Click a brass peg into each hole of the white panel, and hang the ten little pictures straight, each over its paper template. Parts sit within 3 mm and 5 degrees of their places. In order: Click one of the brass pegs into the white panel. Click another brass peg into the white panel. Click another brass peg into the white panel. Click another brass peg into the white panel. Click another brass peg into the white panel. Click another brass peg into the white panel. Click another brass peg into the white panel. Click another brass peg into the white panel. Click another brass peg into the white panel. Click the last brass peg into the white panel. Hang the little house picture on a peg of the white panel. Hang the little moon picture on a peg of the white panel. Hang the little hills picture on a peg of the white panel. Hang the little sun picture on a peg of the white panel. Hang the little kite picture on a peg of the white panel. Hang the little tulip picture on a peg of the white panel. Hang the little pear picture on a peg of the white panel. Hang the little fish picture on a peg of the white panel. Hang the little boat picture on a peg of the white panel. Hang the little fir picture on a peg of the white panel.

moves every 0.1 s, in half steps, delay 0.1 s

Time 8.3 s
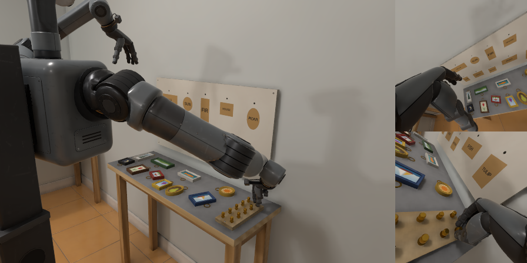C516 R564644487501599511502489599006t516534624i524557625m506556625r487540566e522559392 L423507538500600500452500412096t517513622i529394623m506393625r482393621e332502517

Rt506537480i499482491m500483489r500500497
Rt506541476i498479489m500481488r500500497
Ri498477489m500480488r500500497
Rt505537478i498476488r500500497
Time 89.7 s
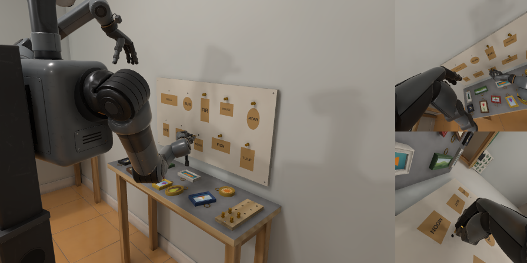C516 R495603574562500578422499562000t516540622i524553624m506558624r486543556e464588437 L423507538500600500452500412096t517513622i529394623m506393625r482393621e332502517

Rt509537478
hold
R505502504503500498500
R514502512508502494500
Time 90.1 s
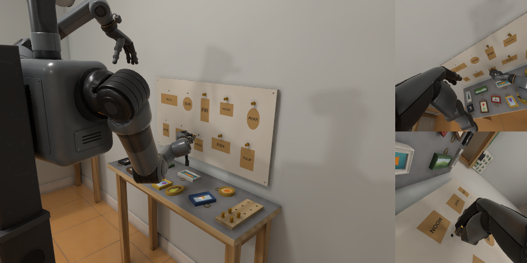C516 R495602574562500578422500562000t516540622i524553624m506558624r486543556e465588437 L423507538500600500452500412096t517513622i529394623m506393625r482393621e332502517

R520500517508502494500
R520498520e515482524
R516498515502500499500e519488516
hold
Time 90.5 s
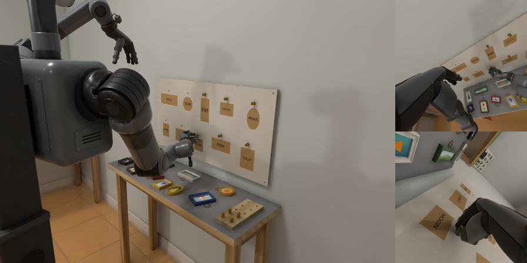C516 R498603577563495577422499563000t517540622i524553624m506558624r486543556e465585441 L423507538500600500452500412096t517513622i529394623m506393625r482393621e332502517

hold
L501500502
hold
R506498505
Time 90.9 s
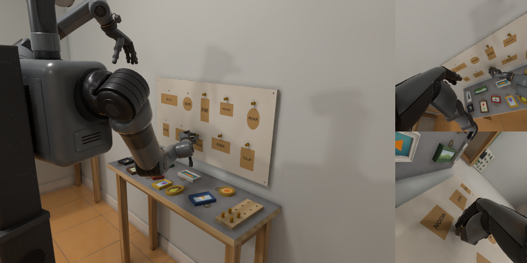C516 R499603578563494577422499563000t517540622i524553624m506558624r486543556e466584442 L423507538500600500452500412096t517513622i529394623m506393625r482393621e332502517

R512500506
R513500508
hold
hold
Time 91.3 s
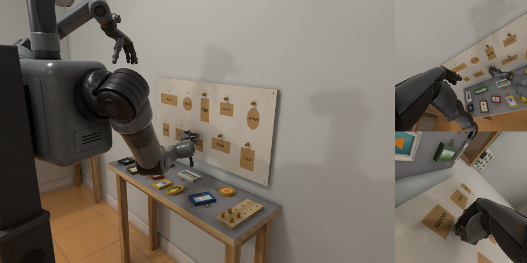C516 R499603578563494578422499563000t518540622i524553624m506557623r486543556e467584443 L423507538501600500452500412096t517513622i529394623m506393625r482393621e332502517

R510498507
R514498509 L504502502
R526498516t505537479e523482515
R535498524e530474525
R535498521t505538477i499481490m500482491e523476525
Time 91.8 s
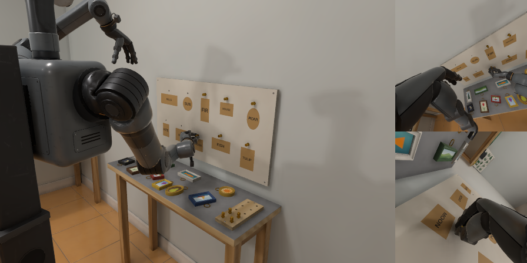C516 R500603579562494578422499563000t519540622i524552624m506557622r486543556e468583443 L423507537501600500452500412096t517513622i529394623m506393625r482393621e332502517

Re515484517
R525502514
hold
R522500514t504529485i499487494m500484493
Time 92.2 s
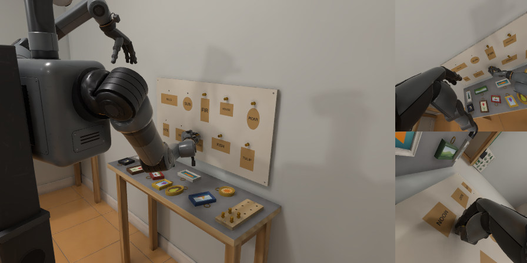C516 R501603579563494578422499563000t518541622i524550623m506559623r486543556e470581445 L422507537501600500453500412096t517513622i529394623m506393625r482393621e332502517

R513500508t501510496i500495498m500494498
R503500500t500499500i500500499m500499500
R502500499t500499500i500501500m500500499e504506492 L508502504
R503500500t500499500i500502500m500501499e509502496
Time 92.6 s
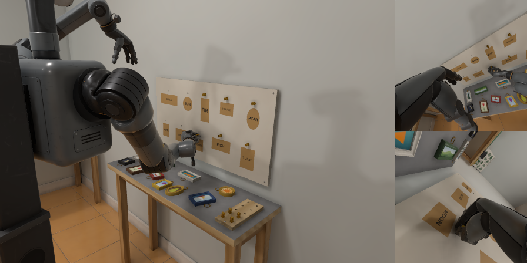C516 R501602579563494578422499563000t518540622i524551623m506561624r486543556e469582444 L423507538501600500452500412096t517513622i529394623m506393625r482393621e332502517

R501500502t501498500i500502500m500501499e507500500 L499498498
R500500500t501492500i501508500m500503499r500499502
Rt500484501i502519501m500510500r500499505
R498500497t500480501i502524501m500513500r500499505
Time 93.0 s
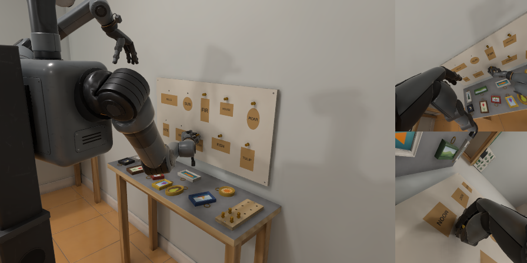C516 R501603579563494577423499563005t518538622i524553622m506565624r486543557e471583443 L424507538500600500452500412096t517513622i529394623m506393625r482393621e333502517

R485500483t499481502i502517501m500509501r500499505
R473500470t499498502i500500501m500497501r500498506e487528462
R467502455498498507500t499506501i499491501m500489501e486536443
R470502442495498516500t500509500i499490500m500489500r500499503
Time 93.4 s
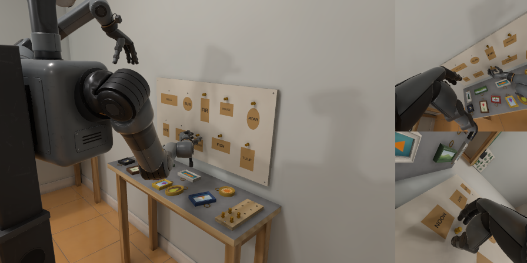C516 R498603576563494577423499563039t517519624i526574624m506575624r487541564e469586438 L423507538500600499452500412096t517513622i529394623m506393625r482393621e332502517

R486502436492500526500t500507500i500495500m500494500
R500502436489500533500t500505499m500498499
R512506435488500534500t501516495i500494498m500494497r500501498
R520508429488500534500t500503499i500499500m500498500r500501500e508518437
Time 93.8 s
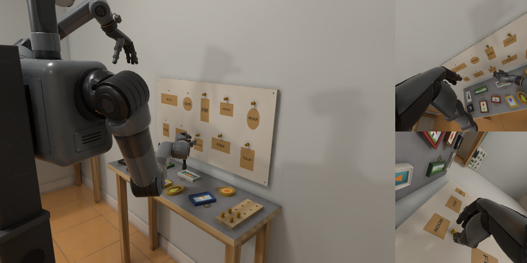C516 R494604563562510578423489563020t517529624i525565625m506565625r487540566e466594424 L423507538500600499452500412096t517513622i529394623m506393625r482393621e332502517

R526510424489502535500t501509498i500495499m500495499r500500499e509516434
R530510419489504535500t500493502i500502501m500502501r500500501e511512433
R536512414488506534500e523508429
R541514413486506535500m500503501r500500501e539500425
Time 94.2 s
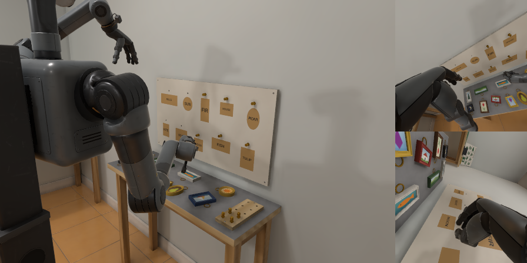C516 R499606548558531575428477565007t517537622i525561624m506560623r487541565e468597409 L423507538500600499452500412096t517513622i529394623m506393625r482393621e332502517

R546518410486506535500e539494425
R548518410486508532500e530492426
R550518409485510531500e525488430
R550520409484510532500e523486434
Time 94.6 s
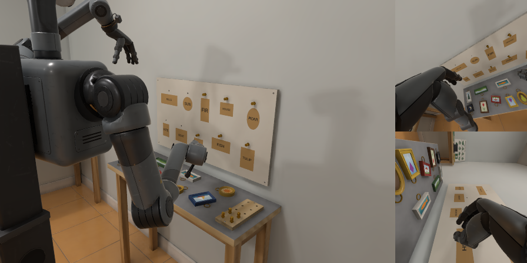C516 R509611526549555568440465572017t517530623i525563624m506563624r487541566e475597392 L423507538500600499452500412096t517513622i529394623m506393625r482393621e332502517

R551522411484510532500e521482437
R552522412485512531500
R554522414484512529500
R554524414482514530500
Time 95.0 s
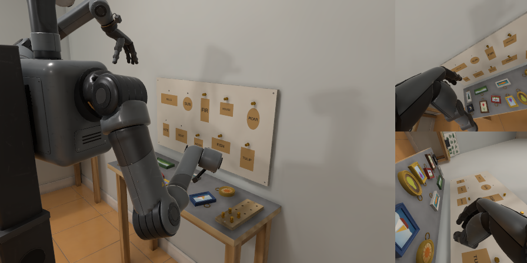C516 R519616505539573556455462581017t517530623i525563624m506563624r487541566e480593378 L423507538500600499452500412096t517513622i529394623m506393625r482393621e332502517

R552526418480514530500e513480461
R551528423480514530500
R548528430480516527500
R544530435480516527500
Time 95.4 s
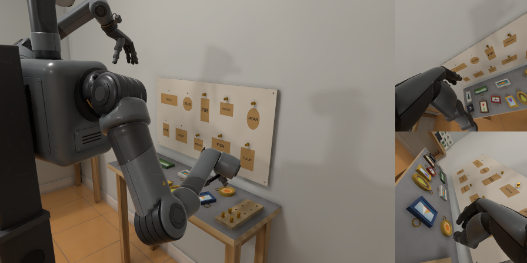C516 R530623487526587542472465590017t517530623i525563624m506563624r487541566e484588368 L423507538500600500452500412096t517513622i529394623m506393625r482393621e332502517

R541530441479516525500
R538530447478518524500
R534530455478518524500
R528534464478516521500
